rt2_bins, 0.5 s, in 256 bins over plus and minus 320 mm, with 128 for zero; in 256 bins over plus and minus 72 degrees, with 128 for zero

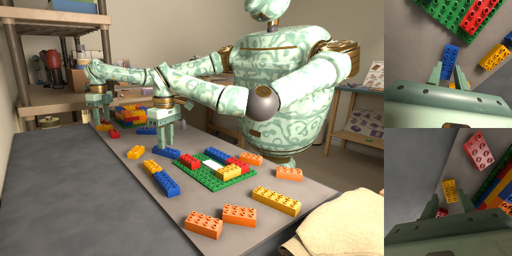R 659 -406 52, 0 1 -100, -80 -60 0, 47. L 552 -28 50, 0 0 -100, 92 38 0, 29. Base. Camera 868 601 323, -53 -79 -30, -83 55 0

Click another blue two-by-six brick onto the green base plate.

0 128 128 128 128 128 128 145 128 128 124 128 128 128 187 128 128 128
